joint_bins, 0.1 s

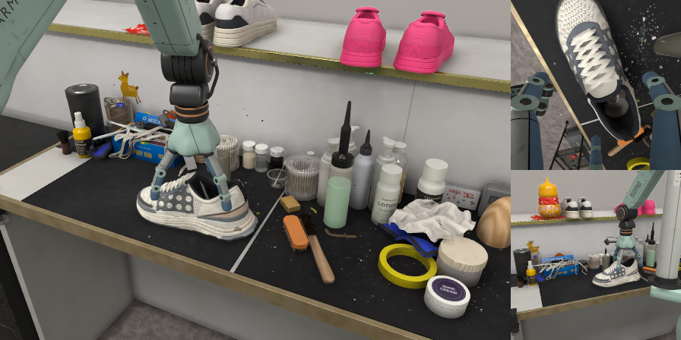R joints -54 44 95 -10 37 65, 295 444 95, 1 1 -100, 100 -5 1, 142, tips 0 -82 146, 71 41 146, -71 41 146. Torso joints 286. Camera 164 -267 548, 29 82 -50, 95 -33 1

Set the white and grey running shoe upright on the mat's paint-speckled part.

127 120 131 129 133 128 255 128 128 128 128 128 128 128 128 128 128
